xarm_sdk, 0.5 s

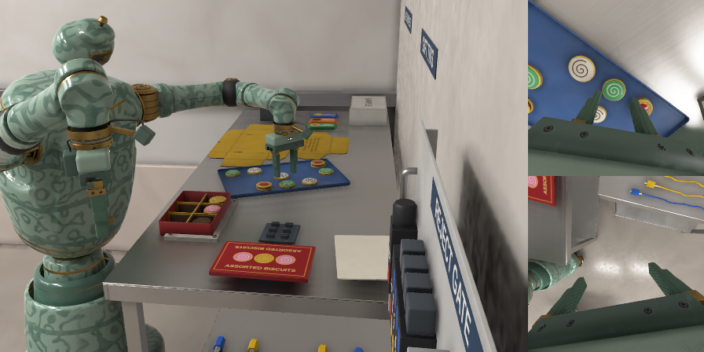R 641 -437 269, 0 1 -100, 71 -70 -1, 110. L 530 395 52, 1 -1 -100, -42 -91 1, 51. Base. Camera 1315 -1042 651, -48 80 -35, 86 50 -3
right.set_servo_cartesian([641.1, -437.1, 268.7, -179.7, -0.3, 45.5])
right.set_gripper_position(850)
left.set_servo_cartesian([530.3, 395.0, 52.0, 179.5, -0.6, -24.7])
left.set_gripper_position(393)
base.move(0.0, 0.0, 0.0)

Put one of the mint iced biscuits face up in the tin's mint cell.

right.set_servo_cartesian([641.1, -437.4, 268.6, -179.7, -0.3, 45.5])
left.set_servo_cartesian([532.3, 398.7, 42.9, 179.5, -0.5, -24.7])
base.move(-0.1, 0.0, 0.0)
